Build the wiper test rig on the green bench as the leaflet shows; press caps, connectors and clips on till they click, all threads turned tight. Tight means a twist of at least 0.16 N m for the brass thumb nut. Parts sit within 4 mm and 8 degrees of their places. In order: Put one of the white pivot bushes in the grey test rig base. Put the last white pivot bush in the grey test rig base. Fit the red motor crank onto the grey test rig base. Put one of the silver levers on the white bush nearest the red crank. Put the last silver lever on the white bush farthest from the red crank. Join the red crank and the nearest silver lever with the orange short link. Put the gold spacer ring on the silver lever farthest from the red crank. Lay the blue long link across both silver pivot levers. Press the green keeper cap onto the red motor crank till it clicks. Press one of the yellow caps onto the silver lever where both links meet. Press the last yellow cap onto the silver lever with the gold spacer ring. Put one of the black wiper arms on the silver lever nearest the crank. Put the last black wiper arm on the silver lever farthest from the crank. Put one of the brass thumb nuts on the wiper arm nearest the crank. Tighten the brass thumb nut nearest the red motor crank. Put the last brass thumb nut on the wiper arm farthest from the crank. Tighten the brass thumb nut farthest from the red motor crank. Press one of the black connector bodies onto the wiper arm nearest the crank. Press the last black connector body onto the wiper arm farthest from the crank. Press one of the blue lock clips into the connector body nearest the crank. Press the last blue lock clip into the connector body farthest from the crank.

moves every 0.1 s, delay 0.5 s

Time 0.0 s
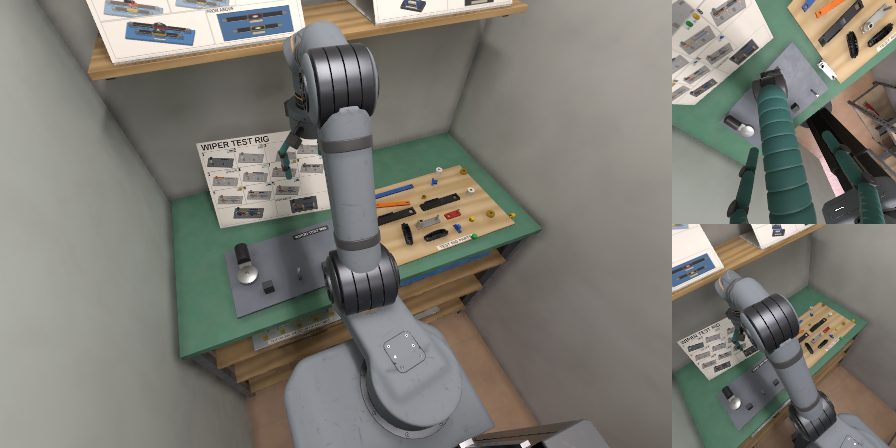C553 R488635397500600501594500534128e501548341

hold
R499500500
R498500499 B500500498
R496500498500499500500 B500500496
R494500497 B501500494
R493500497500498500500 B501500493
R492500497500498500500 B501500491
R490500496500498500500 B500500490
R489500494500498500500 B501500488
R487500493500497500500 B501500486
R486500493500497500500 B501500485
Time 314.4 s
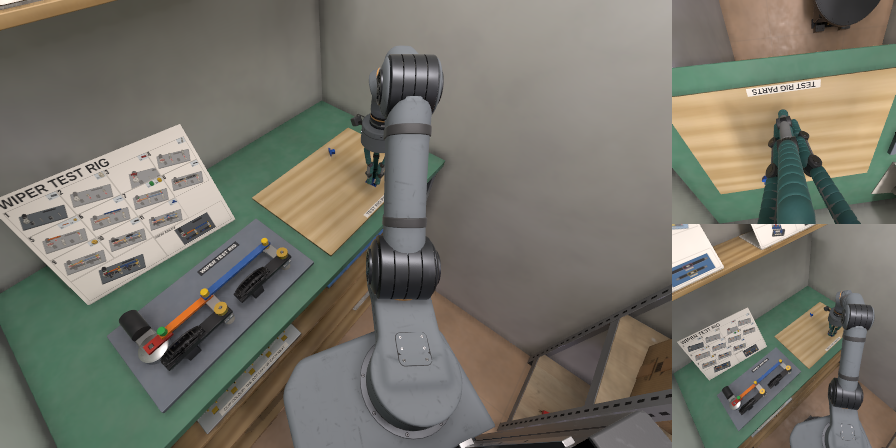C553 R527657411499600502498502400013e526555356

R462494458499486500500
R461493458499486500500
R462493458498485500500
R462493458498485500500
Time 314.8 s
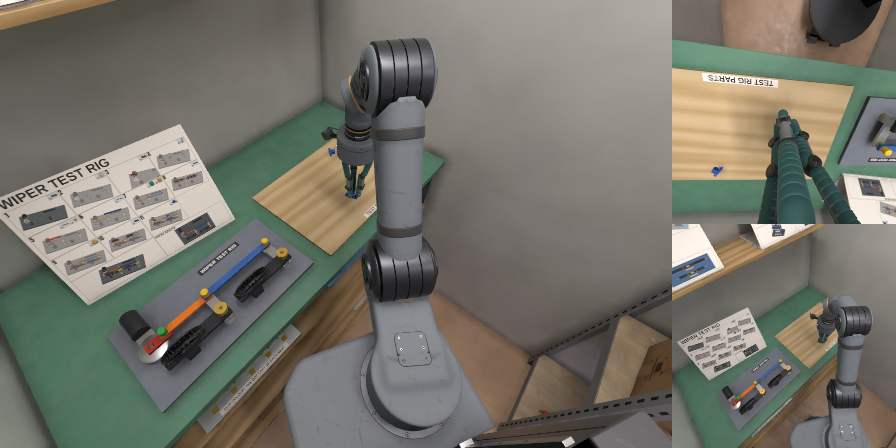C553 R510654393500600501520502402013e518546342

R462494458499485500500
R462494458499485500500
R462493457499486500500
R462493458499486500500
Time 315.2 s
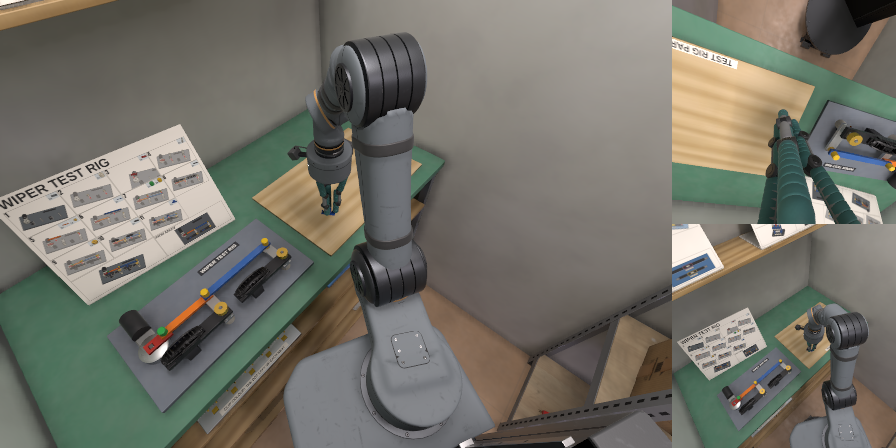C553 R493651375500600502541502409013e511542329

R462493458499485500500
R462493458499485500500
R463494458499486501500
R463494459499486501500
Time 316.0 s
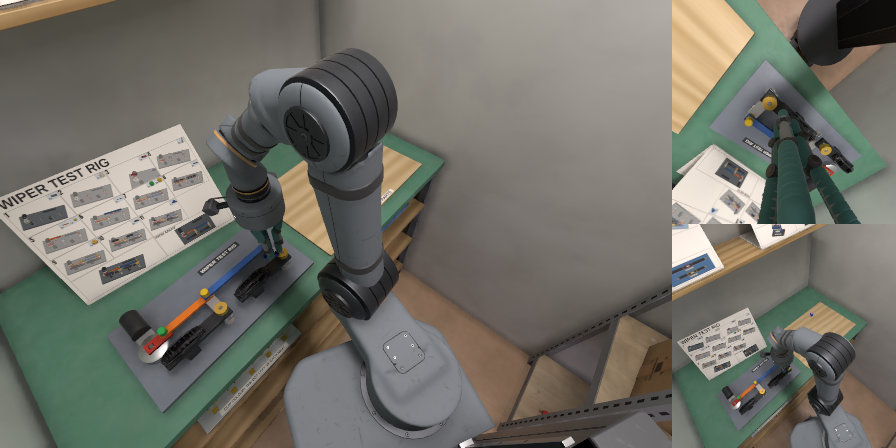C553 R462645340500600501575500434013e500539310

R463494459499485500500
R463496459499485500500
R466500462499486501500
R475511471499490501500
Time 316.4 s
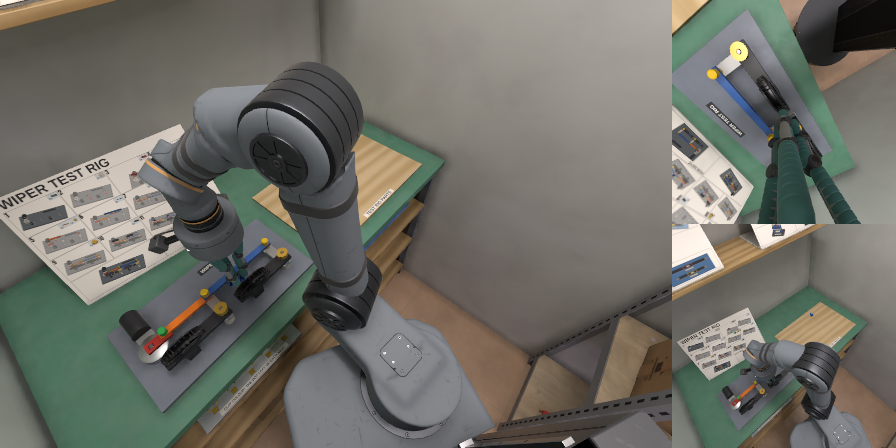C553 R443642319500600500589500455013e490539301

R484521482500494501500
R492522492
R498516498
R501508501
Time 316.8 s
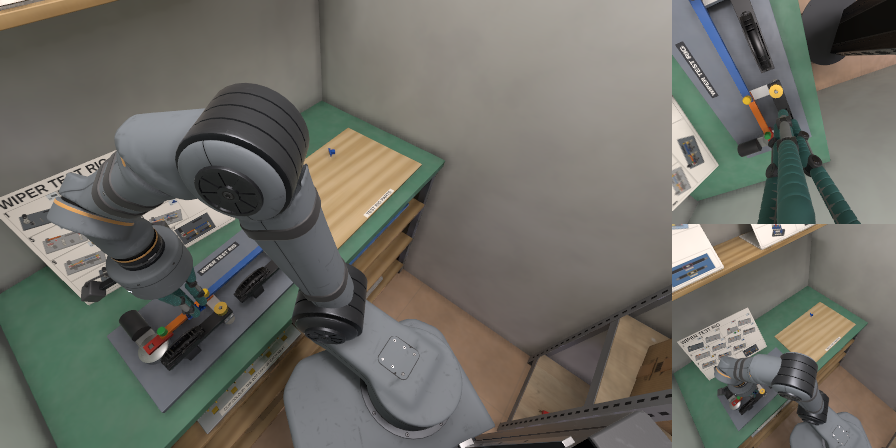C553 R427640301501600500597500475013e478541294

hold
hold
R500500500
hold
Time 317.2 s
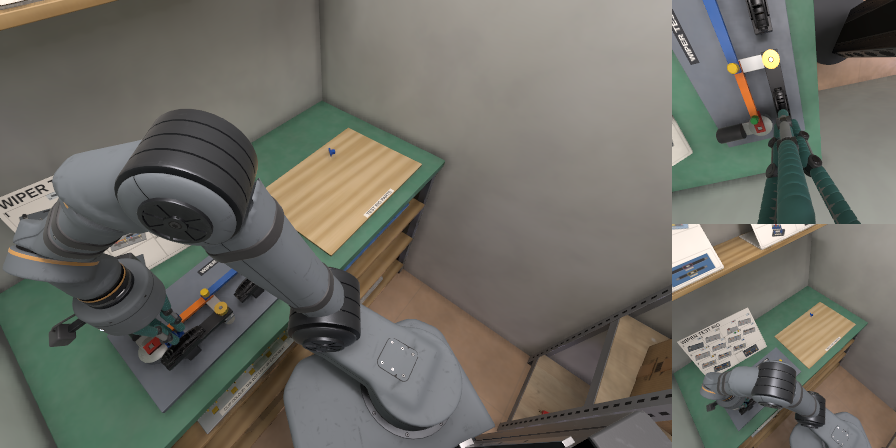C553 R421648294500600501599500483013e471543292

hold
hold
R500505500500500499500
R500509500501501498500
R499510500
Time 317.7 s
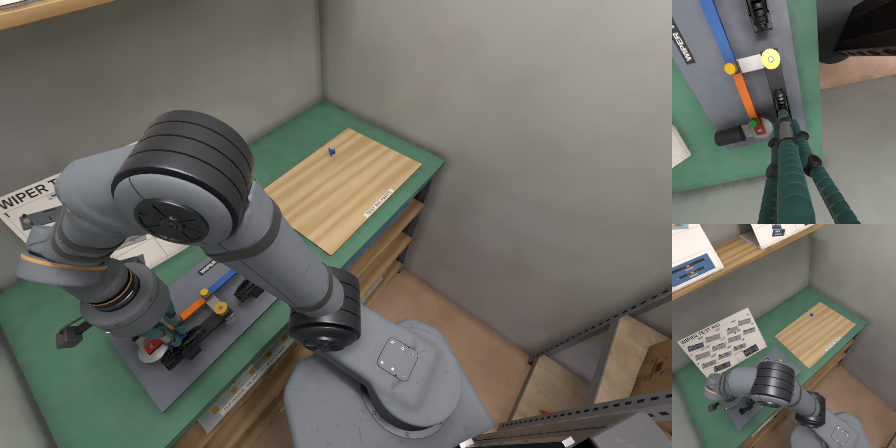C553 R421649294500600500599500483013e470543292

R499508499
R501505500
hold
R500500500
hold
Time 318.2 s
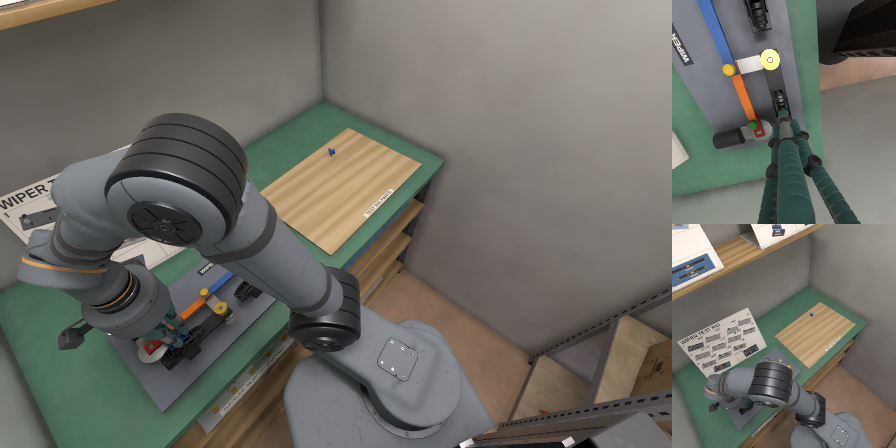C553 R421651294501600501598499482013e468544292

hold
hold
R500503500
R500507500
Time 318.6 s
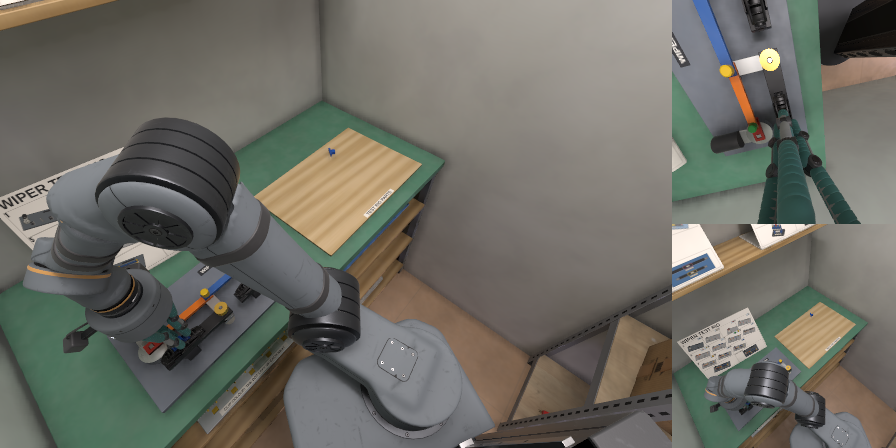C553 R421653294501600501598499482013e467544292

R500508500
R500508500
R500510500
R500512500
hold
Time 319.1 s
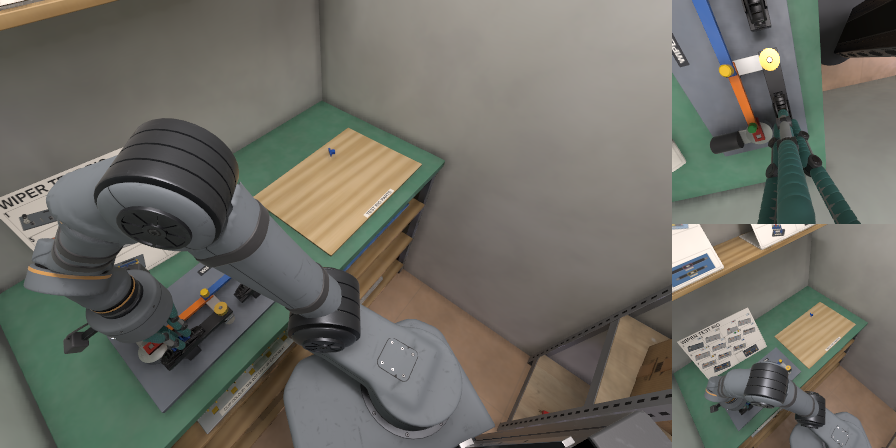C553 R421655294501600501598499482013e466545292

hold
R500506500
R500501500
R500496500
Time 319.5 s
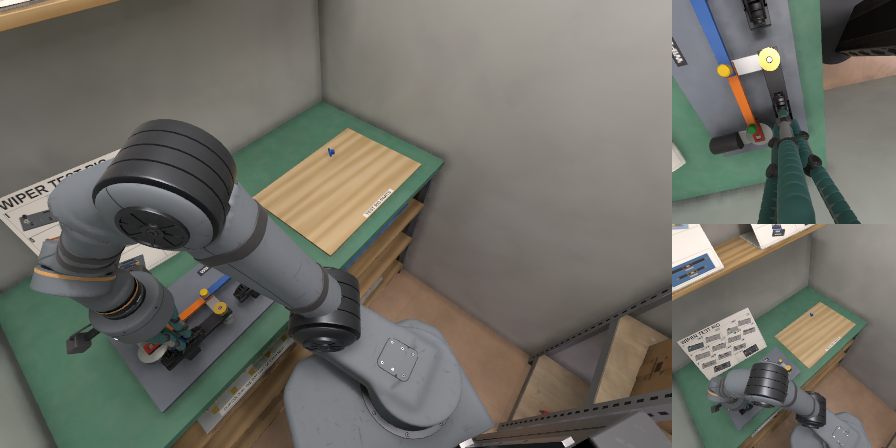C553 R420655294500600501598500482013e465545292

R500492500
R500492500
hold
hold
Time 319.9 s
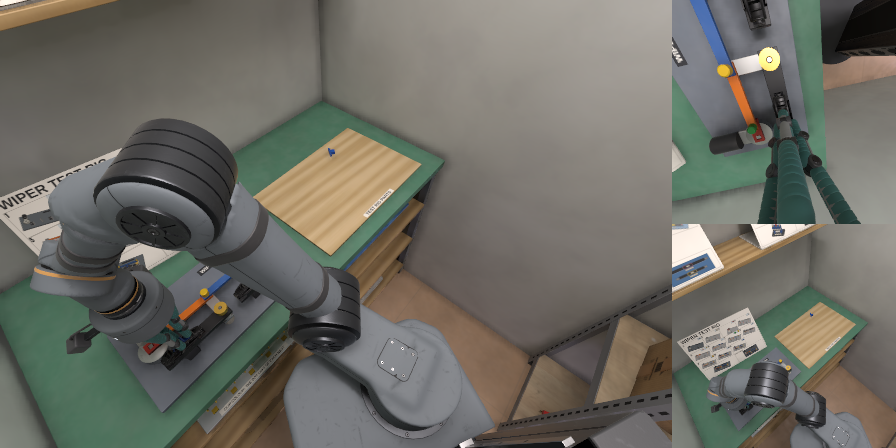C553 R421655294501600501598500482013e466545292

hold
hold
R500504499
R500508499
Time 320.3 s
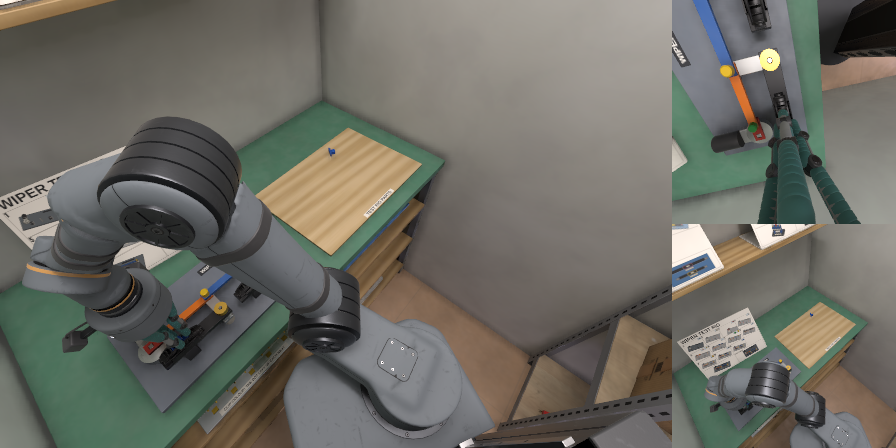C553 R421653294501600501598499482013e467544292

R500506499
R500501500500500500510
hold
R500501500
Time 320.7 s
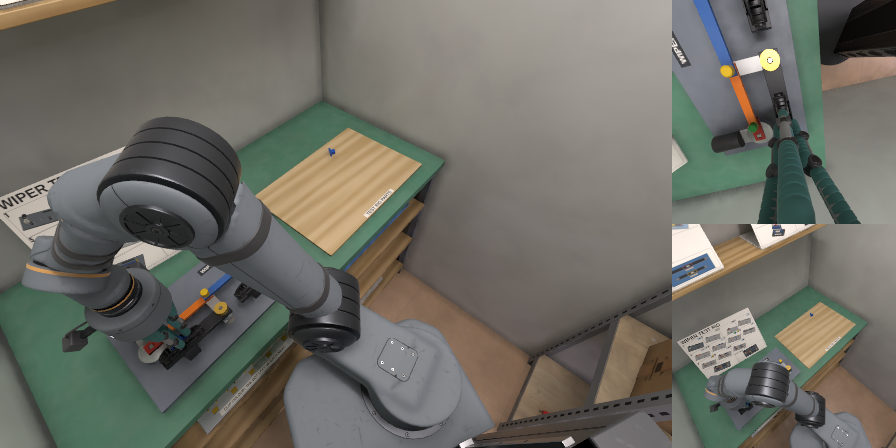C553 R421654294501600501598499482013e467544292

hold
hold
hold
R501492501
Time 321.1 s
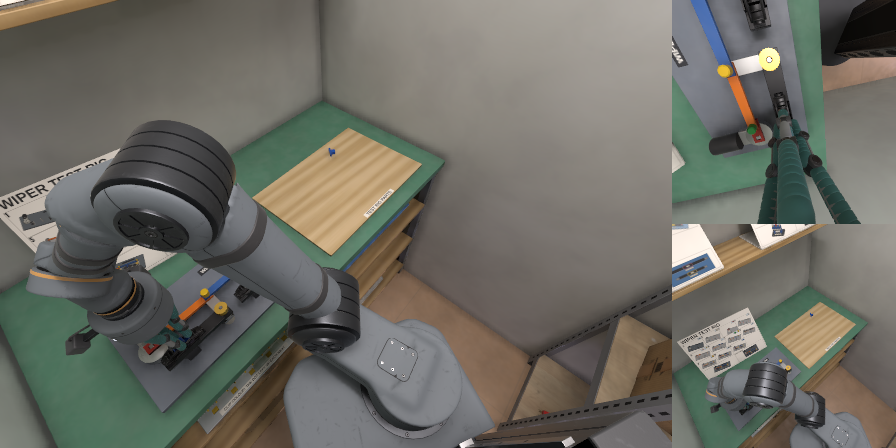C553 R421655294502600502598499482016e466545291

R502484503500499500500
R505481514501497500500
R511483526503495501514
R517491538504493501500
R521500547504492500500
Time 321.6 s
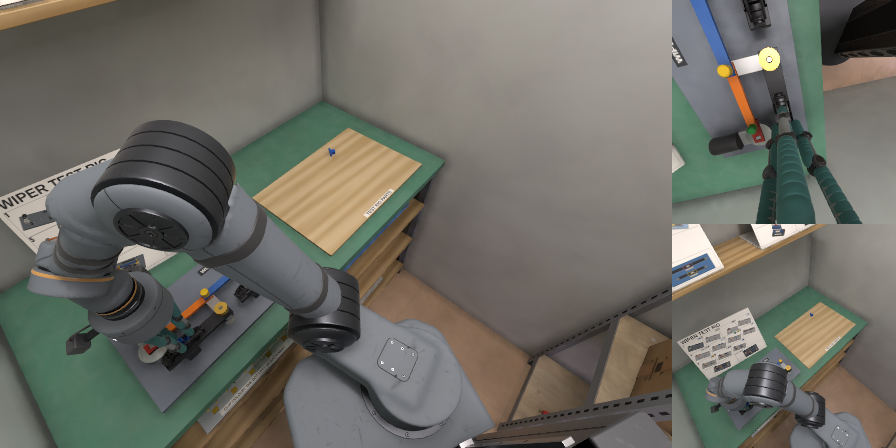C553 R421655294501600501598499482023e466545292

R523504551504492500500
R522504551504493500500
R522503551505493500500
R523503551505492500500
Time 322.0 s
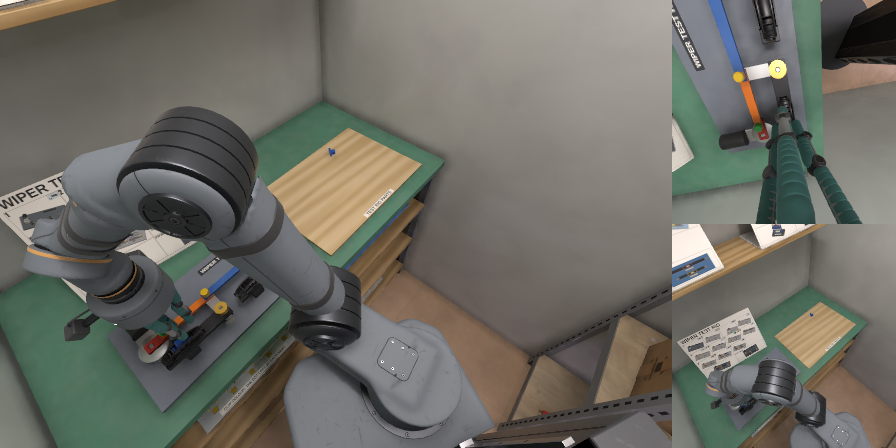C553 R424648300500600503599500486024e473542294

R522504550505492500500
R523504551505493500500
R523503551505493500500
R523503551505492500500
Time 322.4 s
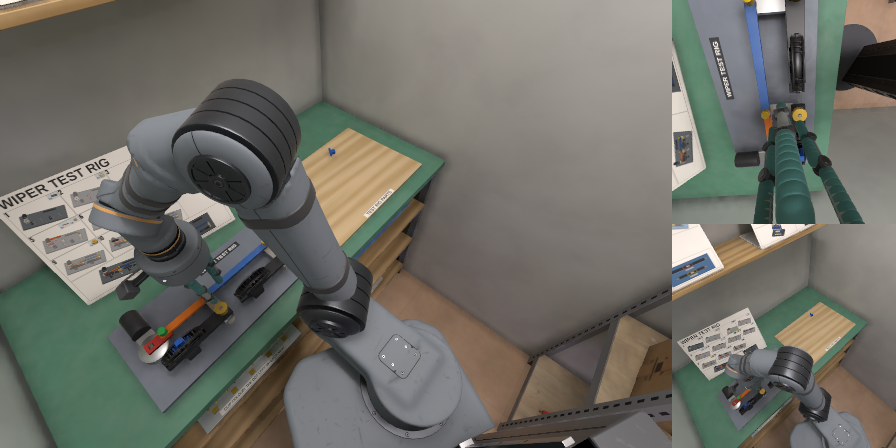C553 R434649324499599510600501499037e482541304

R523504551505492500500
R523504551505493500500
R523503551505493499500
R523503551505492499500
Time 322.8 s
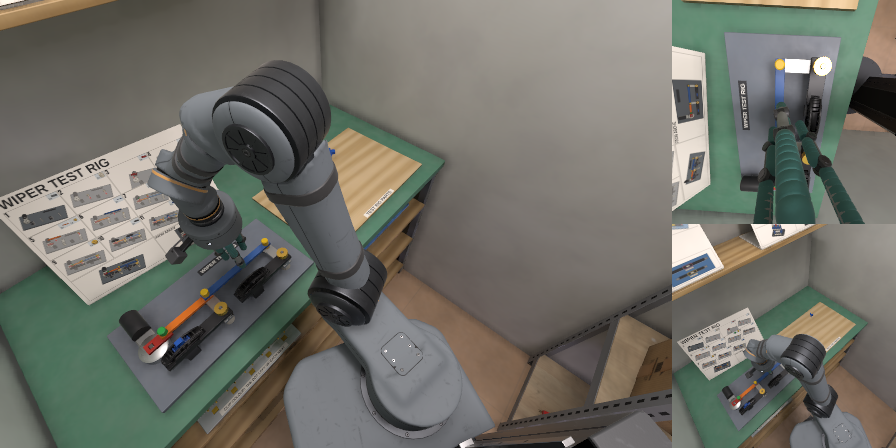C553 R443650344497599516600501510037e487541311

R523503551505492499500
R523504551506493499500
R523504551506493499500
R523503551505493499500
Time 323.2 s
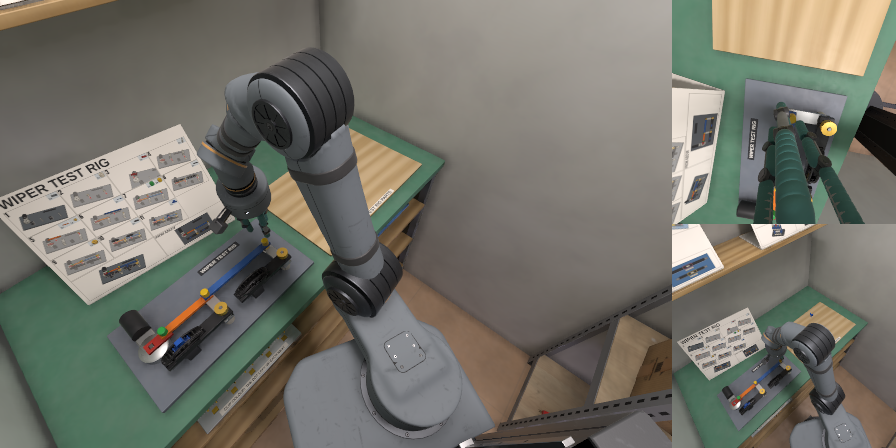C553 R455652369495597523597499523037e493543324

R524503551505493499500
R524503552506493499500
R523503551506493499500
R523504551506493499500
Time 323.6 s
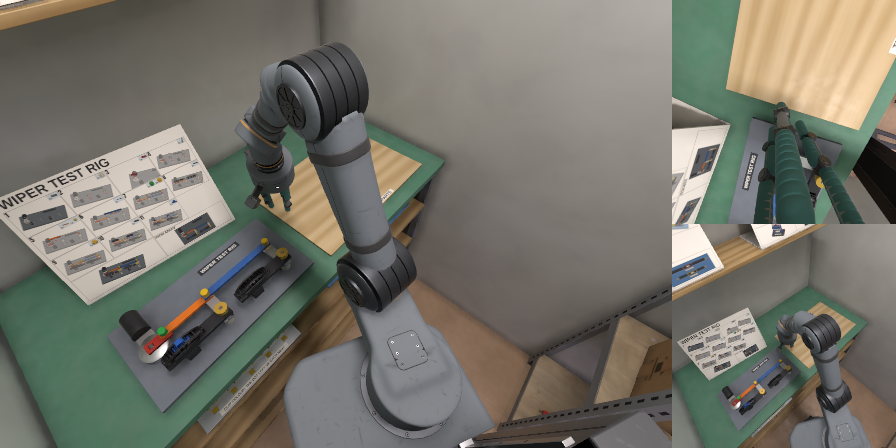C553 R464653389494596529594496533037e497546332

R523504551506493499500
R523503552506492499500
R522503552505492498500
R522504551506493498500
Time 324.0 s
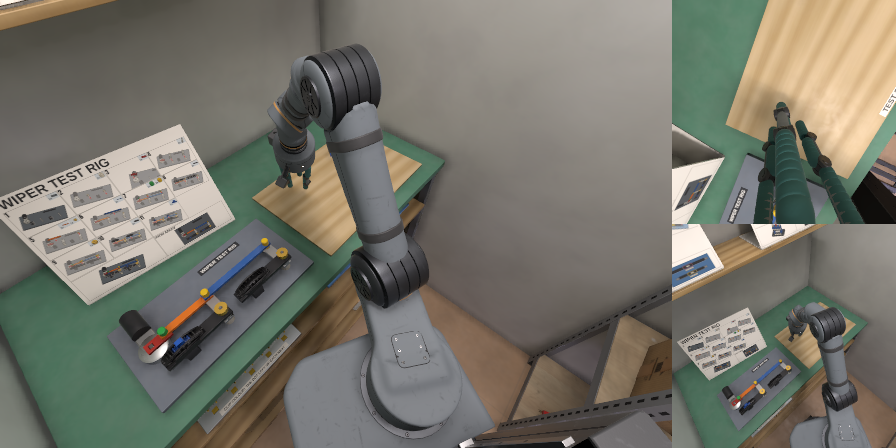C553 R476655414493593535589490544037e504553348

R522504551506493498500
R521504549506493498500
R518506543505494499500
R514509534505496499500
